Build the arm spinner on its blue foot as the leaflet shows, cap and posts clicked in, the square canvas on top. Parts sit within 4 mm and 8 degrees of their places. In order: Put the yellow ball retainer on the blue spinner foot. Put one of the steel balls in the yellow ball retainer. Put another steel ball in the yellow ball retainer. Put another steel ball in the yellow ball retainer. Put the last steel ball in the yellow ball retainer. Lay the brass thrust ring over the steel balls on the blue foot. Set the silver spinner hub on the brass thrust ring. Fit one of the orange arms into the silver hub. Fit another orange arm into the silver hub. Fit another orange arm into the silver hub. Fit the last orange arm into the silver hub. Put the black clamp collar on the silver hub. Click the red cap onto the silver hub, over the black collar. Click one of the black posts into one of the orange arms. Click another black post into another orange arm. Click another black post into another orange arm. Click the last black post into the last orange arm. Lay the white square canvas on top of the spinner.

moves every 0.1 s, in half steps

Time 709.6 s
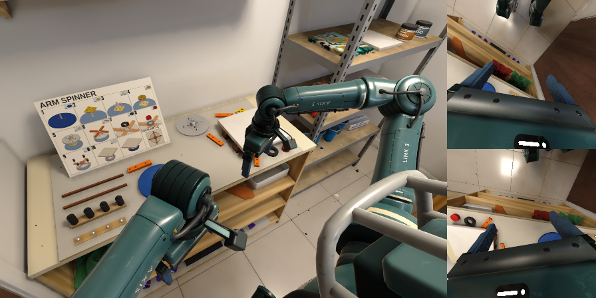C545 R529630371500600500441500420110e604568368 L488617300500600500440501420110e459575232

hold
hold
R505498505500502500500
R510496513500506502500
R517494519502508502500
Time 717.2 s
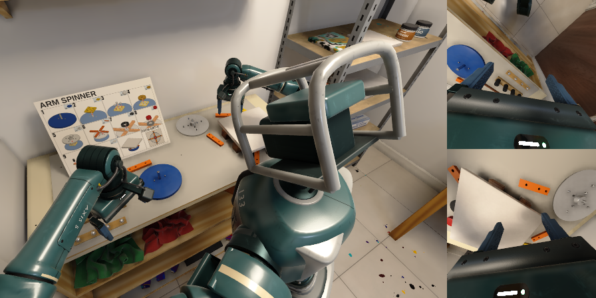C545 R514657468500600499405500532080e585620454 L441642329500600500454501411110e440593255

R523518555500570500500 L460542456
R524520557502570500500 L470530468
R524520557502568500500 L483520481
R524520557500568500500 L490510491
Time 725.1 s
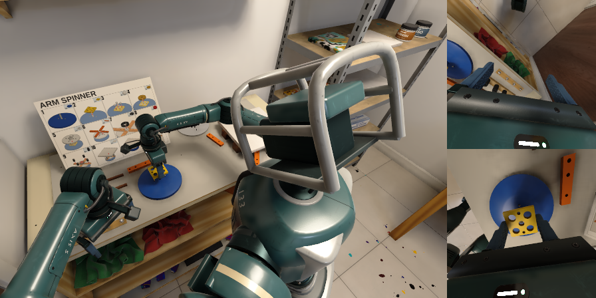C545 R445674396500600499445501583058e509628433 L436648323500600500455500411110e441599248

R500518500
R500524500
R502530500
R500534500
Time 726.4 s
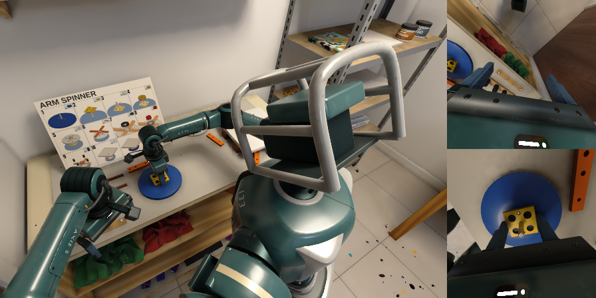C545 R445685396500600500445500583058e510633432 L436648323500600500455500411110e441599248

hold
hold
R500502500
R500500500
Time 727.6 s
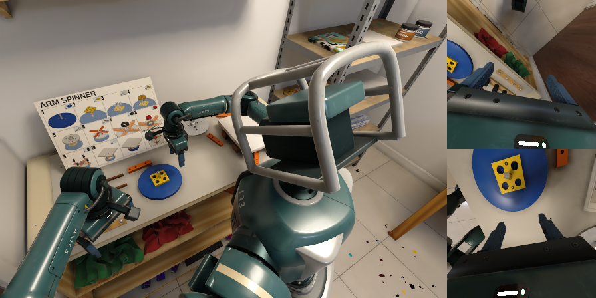C545 R463669411499600499445500583070e526627446 L436648323500600500455500411110e441599247

R581456564 L495510509500498500460e497494509
R580456564 L491520518500494500460
R580456564502500498500 L483536531500490502460
R580456564 L479550544500488500460
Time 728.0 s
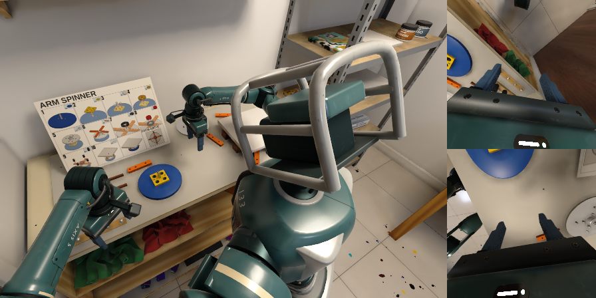C545 R480660424499600500445500583070e544623454 L433654328500600500459500409077e439599251

R580456566 L475564555500484500460
R578456564 L472570561500482500460
R570460557 L468574564500482500467
R561466549 L468572562500482500500
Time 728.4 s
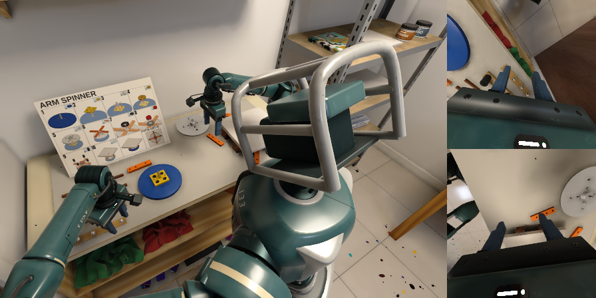C545 R494652435499600500445500583070e563620457 L428666339500600499469500405045e434604264

R544476535 L473564555500484502500e486522563
R528484524 L477554546502488502500e492514550
R514492510 L481540534502490502500e494514539
R505498503 L487526522
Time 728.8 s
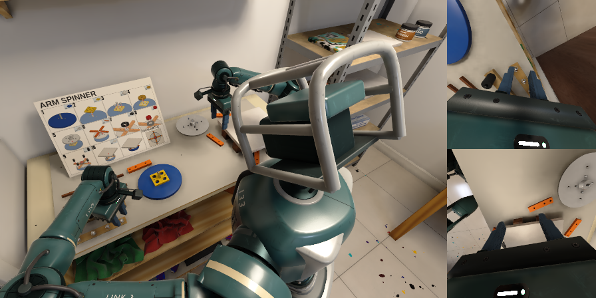C545 R501648441500600500445500583070e570619457 L423678349500600500479500402030e432608275

R500500500 L496512511
R500502500500502500500 L498504502500498500500
L500500500
hold
L500500502
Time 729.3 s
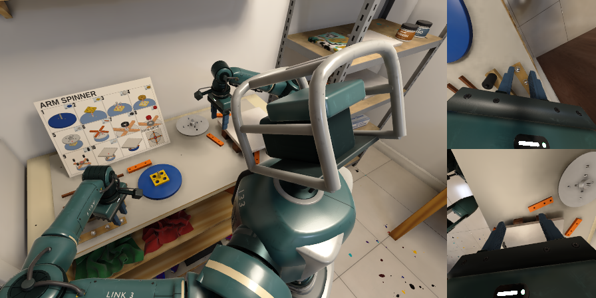C545 R501648441500600500445500584070e570618457 L422679350500600500480500402030e432609277

L493510507
L486522512
L486532512
L491536508
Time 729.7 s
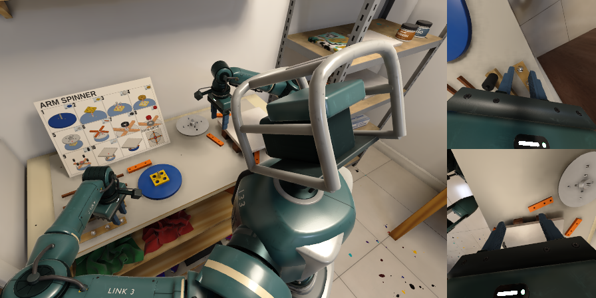C545 R501648441500600500445500584070e570618457 L420683352500600500481500402030e432611280

L496532503
L498524500
L500514500
L500506500
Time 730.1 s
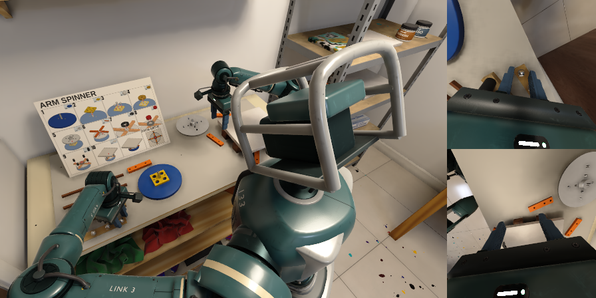C545 R501648441500600500445500584070e570618457 L420689352500600500480500402030e432614281

hold
L500498500500500500477
hold
hold
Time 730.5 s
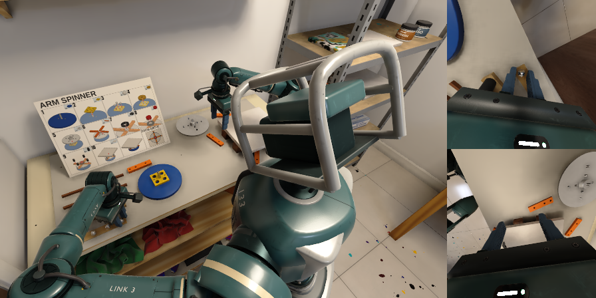C545 R501648441500600500445500584070e570618457 L420689352500600500480500402018e432614281

hold
hold
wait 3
L500486502
L506470509
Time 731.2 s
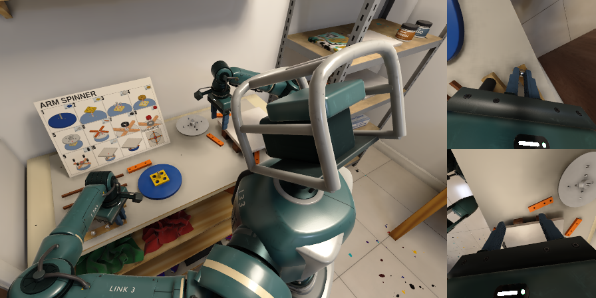C545 R501648441500600500445500584070e570618457 L420688352500600500480500402012e432613281

L519460531
L537460553
L549462573
L556464584
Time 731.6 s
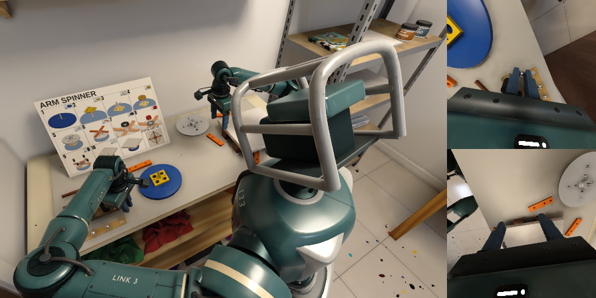C545 R501648441500600500445500584070e570618457 L426679362500600500480500402012e432610288

L561468589
L561468589e524480585
L559468589
L557468588
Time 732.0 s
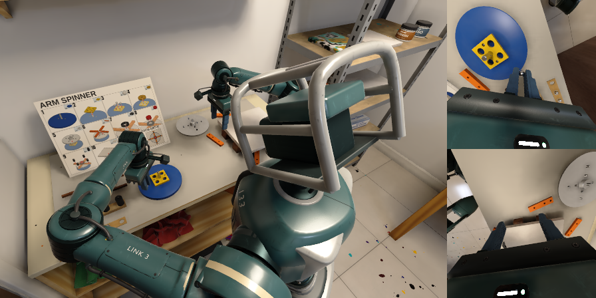C545 R501648441500600500445500584070e570619457 L439673381500600499480499402012e437606306

L554478580
L548488569
L530508544
L511520518502500502500
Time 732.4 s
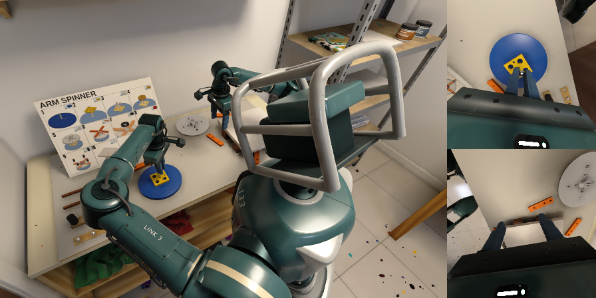C545 R501648441500600500445500584070e570619457 L449670395500600499480499402012e444607320

L500518502
hold
hold
L500500500
L500502500
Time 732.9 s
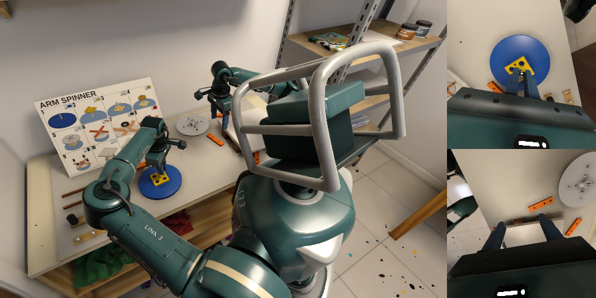C545 R501648441500600500445500584070e570619457 L449672395500600500480500402012e444608320

L502508500
L506516499
L506522499
L502524500
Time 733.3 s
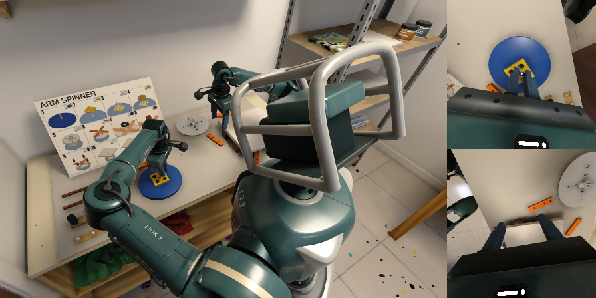C545 R501648441500600500445500584070e570619457 L450675395500600500480500402012e444609320

L500524500
L500524500
L500520500
L500518500
